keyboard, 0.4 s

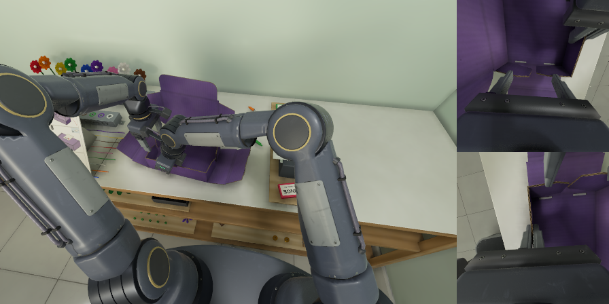R -212 603 388, -36 93 11, 28 -1 96, 3. L -269 568 486, 0 100 4, -29 4 -96, 83. Base. Camera 1404, 0 80 60, 100 0 0

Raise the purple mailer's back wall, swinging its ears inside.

R> s1 z23 L> a1 f1 s2 x9
